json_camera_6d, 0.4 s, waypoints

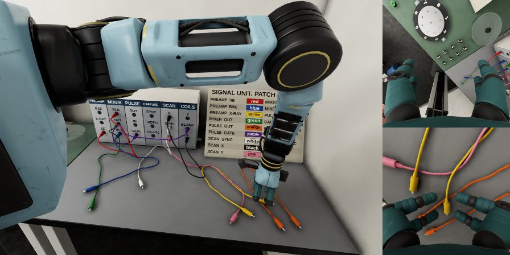R 224 227 632, -6 87 49, 33 -44 83, 26, tips 18 -21 109, 19 21 109, -19 21 109, -19 -21 109. L -665 -139 548, -2 88 48, 69 -33 65, 112, tips 19 66 131, 19 -66 131, -19 -66 131, -19 66 131. Base. Camera 520, 3 -88 -48
{"right": {"position": [0.224, 0.227, 0.632], "rotation": [-0.940, -0.217, 0.262, 0.334, -0.441, 0.833], "gripper": 0.026, "thumb": [0.018, -0.021, 0.109], "index": [0.019, 0.021, 0.109], "middle": [-0.019, 0.021, 0.109], "ring": [-0.019, -0.021, 0.109]}, "left": {"position": [-0.665, -0.139, 0.548], "rotation": [-0.727, -0.343, 0.595, 0.686, -0.333, 0.646], "gripper": 0.112, "thumb": [0.019, 0.066, 0.131], "index": [0.019, -0.066, 0.131], "middle": [-0.019, -0.066, 0.131], "ring": [-0.019, 0.066, 0.131]}, "base": [0.000, 0.000, 0.000]}

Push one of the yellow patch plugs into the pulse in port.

{"right": {"position": [0.222, 0.241, 0.641], "rotation": [-0.941, -0.211, 0.266, 0.334, -0.444, 0.831], "gripper": 0.016, "thumb": [0.018, -0.016, 0.108], "index": [0.019, 0.015, 0.107], "middle": [-0.019, 0.015, 0.107], "ring": [-0.019, -0.015, 0.107]}, "left": {"position": [-0.665, -0.139, 0.548], "rotation": [-0.727, -0.343, 0.595, 0.686, -0.333, 0.646], "gripper": 0.112, "thumb": [0.019, 0.066, 0.131], "index": [0.019, -0.066, 0.131], "middle": [-0.019, -0.066, 0.131], "ring": [-0.019, 0.066, 0.131]}, "base": [0.000, 0.000, 0.000]}
